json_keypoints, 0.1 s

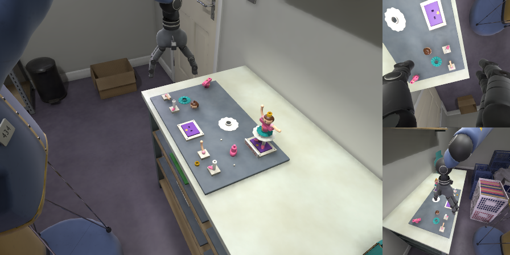R 673 244 213, -1 0 -100, -97 24 1, 150, tips 0 -87 177, 15 85 179, -15 85 179. Camera 442 -633 764, 24 68 -69, 95 -33 1
{"arm": {"points": [673.6, 243.4, 332.7, 755.5, 223.2, 212.2, 590.4, 264.6, 213.2], "thumb": [0.0, -87.3, 177.2], "index": [15.2, 85.4, 178.7], "middle": [-15.2, 85.4, 178.7]}}

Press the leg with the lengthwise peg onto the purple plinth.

{"arm": {"points": [672.4, 242.7, 303.8, 745.3, 224.8, 183.2, 598.0, 261.7, 184.4], "thumb": [0.0, -77.3, 176.6], "index": [15.2, 74.9, 178.1], "middle": [-15.2, 74.9, 178.1]}}
